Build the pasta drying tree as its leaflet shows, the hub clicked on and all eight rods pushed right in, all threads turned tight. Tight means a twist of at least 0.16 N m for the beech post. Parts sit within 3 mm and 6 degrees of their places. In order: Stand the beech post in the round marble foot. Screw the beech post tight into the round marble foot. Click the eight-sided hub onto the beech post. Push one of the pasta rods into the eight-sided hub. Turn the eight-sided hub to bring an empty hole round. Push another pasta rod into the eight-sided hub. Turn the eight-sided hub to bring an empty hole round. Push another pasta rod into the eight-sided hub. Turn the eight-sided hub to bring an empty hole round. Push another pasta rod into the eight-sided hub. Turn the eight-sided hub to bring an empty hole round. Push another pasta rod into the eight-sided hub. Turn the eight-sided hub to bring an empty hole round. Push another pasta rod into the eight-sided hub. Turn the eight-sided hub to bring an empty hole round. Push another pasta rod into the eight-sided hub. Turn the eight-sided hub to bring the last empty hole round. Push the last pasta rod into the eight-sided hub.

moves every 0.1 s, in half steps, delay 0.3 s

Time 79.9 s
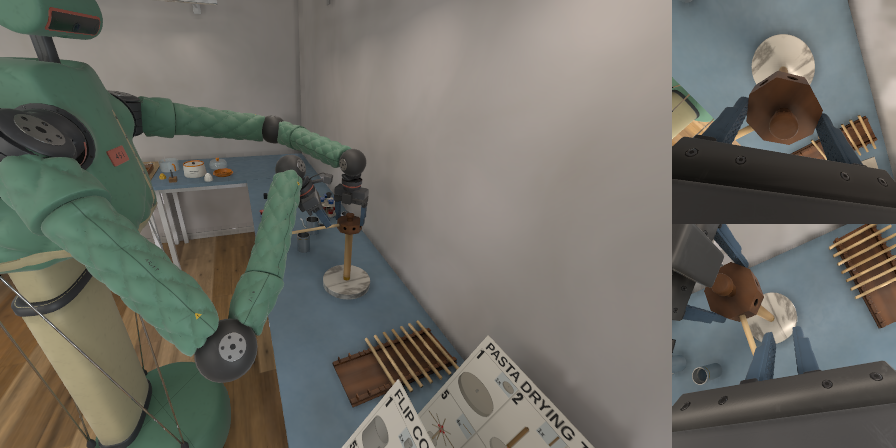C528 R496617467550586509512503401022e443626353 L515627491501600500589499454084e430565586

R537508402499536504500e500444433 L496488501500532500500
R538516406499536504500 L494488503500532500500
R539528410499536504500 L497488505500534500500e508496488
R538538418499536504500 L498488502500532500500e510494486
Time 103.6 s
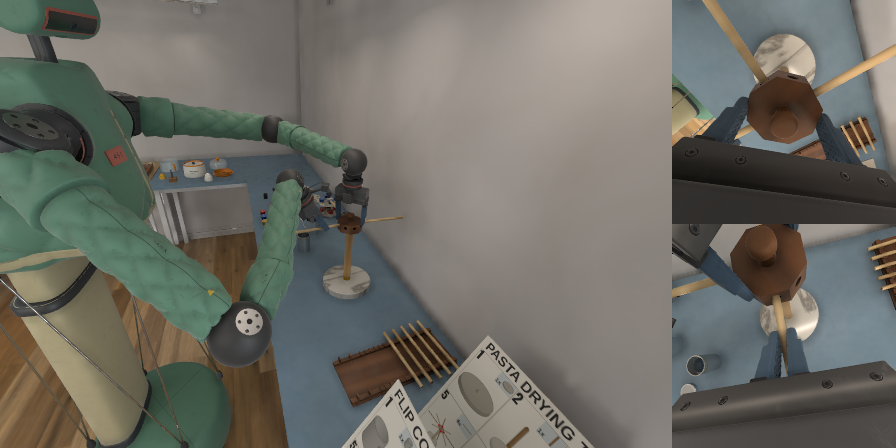C528 R494630484553583518533500405009e453613353 L515627491499600500590500457084e430564585

R485468497
R485454484500504500500e504492499 L496500501
R489446463501510504500 L496492501
R501452439501518506500 L498488500500502500500
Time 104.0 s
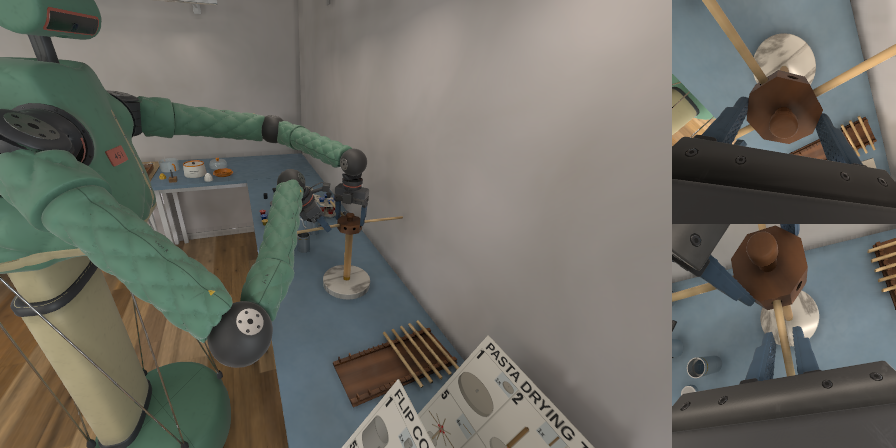C528 R495629484553583519533500405022e453613353 L515627491500600500590500457084e430564585

R519464413501528508500 L498488500500506500500
R531474401500534510500 L498488498500512500500
R538482396500534510500 L498488498500520500500
R543490397502534510500e479492451 L496488499500528500500
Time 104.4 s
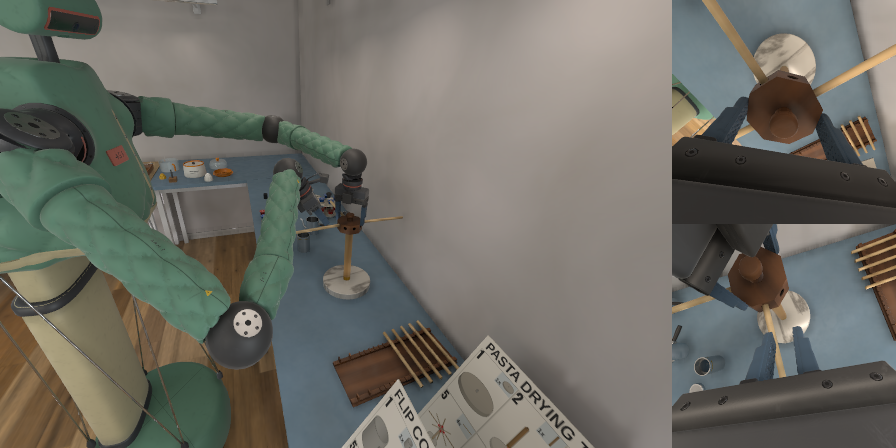C528 R494620476553584515525501403022e453610348 L515627491500600500590500457084e430564586

R544496403499534508500e478496459 L496488501500530500500e508494490
R548500406499536506500 L496488503500532500500e506494491
R552508405499536504500 L496488503500534500500e508496488
R553518411499536504500 L496488503500534500500e508498488
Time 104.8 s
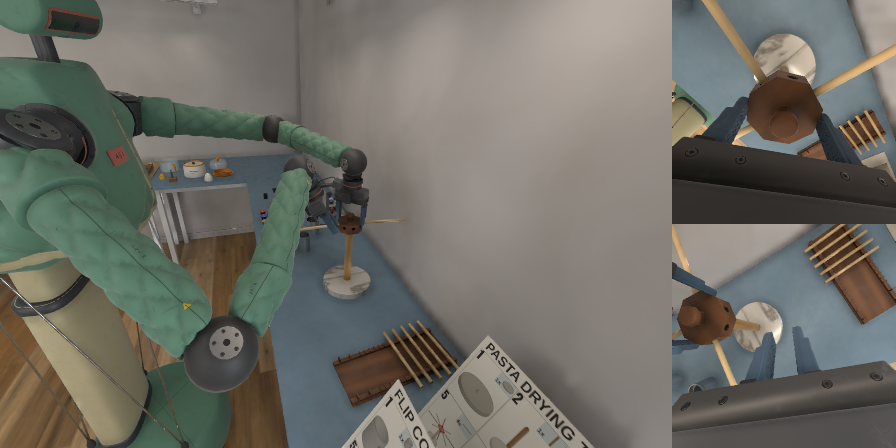C528 R503616454548588503500504400022e449606335 L515627491500600500584500446084e430564586

R558526415499538504500 L496488501500534500500e508496488
R559536418496538503500 L498488500500534500500
R558548425496536501500 L498488500500532500500
R557556433496536499500 L496488503500532500500
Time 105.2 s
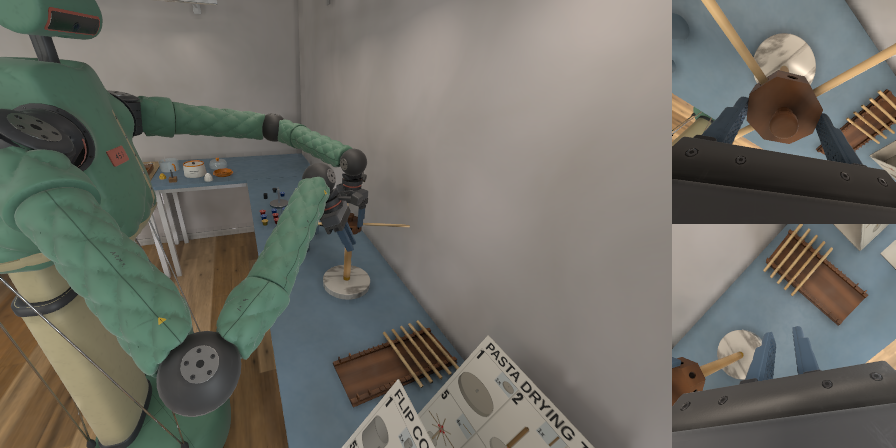C528 R515619433543590490473503404022e444605326 L515627491500600500570500428084e430562586

R556562439496536499500 L496488503500532500500
R554568448496536499500 L496488503500532500500
R551574456495536497500 L496488501500532500500
R550580461495534495500 L496488501500532500500
